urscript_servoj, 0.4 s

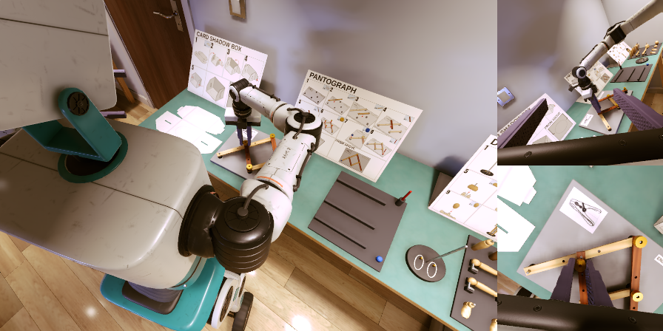R joints 77 12 -94 65 81 -79 -138, 533 -55 76, 0 0 -100, 23 -97 0, 21. L joints -20 43 47 131 -58 73 -62, 355 251 393, 49 -85 -19, -85 -42 -32, 128. Torso joints 396. Base. Camera -57 -305 835, 52 22 -82, 32 -95 -4
servoj([1.3389, 0.2023, -1.6427, 1.1393, 1.4099, -1.3712, -2.4099]) # right
rq_move(213) # right
servoj([-0.3461, 0.7434, 0.8229, 2.2788, -1.0200, 1.2768, -1.0849]) # left
rq_move(0) # left
set_torso([0.396])
set_base([0.000, 0.000, 0.0000])

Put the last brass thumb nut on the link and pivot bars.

servoj([1.3307, 0.1810, -1.6450, 1.0872, 1.4060, -1.3557, -2.6532]) # right
rq_move(229) # right
set_base([0.000, 0.000, 0.0002])
